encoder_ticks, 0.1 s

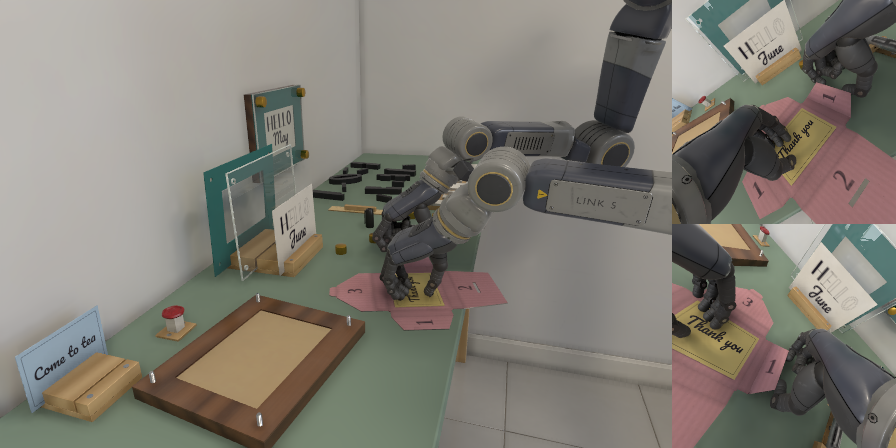R joints 24 13 -62 89 4 -60 20, 450 4 833, -4 6 -100, 93 37 -1, 18, tips 16 24 106, 17 71 108, 6 43 75, -10 40 66, -21 39 59. L joints -7 -14 0 107 7 -55 4, 399 130 838, 0 -17 -99, -100 6 -1, 21, tips 15 -29 124, 21 -64 126, 4 -64 125, -12 -66 122, -28 -67 110. Torso joints 668. Base. Camera 257 795 1201, 36 -86 -35, -93 -37 -4
2326,2197,1342,3061,2093,1371,2270,18,16,24,106,17,71,108,6,43,75,-10,40,66,-21,39,59,1973,1889,2050,3267,2133,1424,2093,21,15,-29,124,21,-64,126,4,-64,125,-12,-66,122,-28,-67,110,668,0,0,2048

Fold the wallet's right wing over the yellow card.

2319,2198,1349,3067,2124,1374,2280,18,17,23,106,17,71,108,6,43,75,-10,40,66,-21,39,59,1972,1892,2050,3257,2137,1422,2091,25,15,-28,124,21,-64,126,4,-73,128,-12,-66,122,-28,-67,110,668,0,0,2048
